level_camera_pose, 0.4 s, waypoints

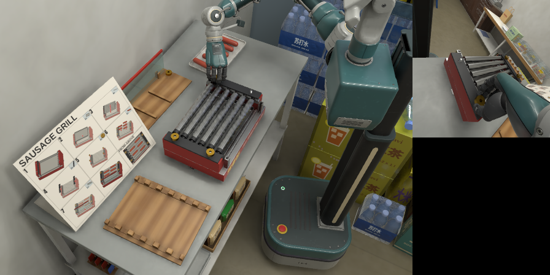R 60 1064 1120, 0 100 0, 16 0 -99, 20, tips 16 29 124, 22 63 125, 4 65 125, -13 59 122, -28 62 109. Base. Camera 1196, 1 79 61, 100 -1 0
R515766530500600500516500401020t500500500i500500500m500500500r500500500l500500500 B500500500

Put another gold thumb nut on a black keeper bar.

R514766530499600500587501451028t498495499i500507500m500506500r500507500l500507500
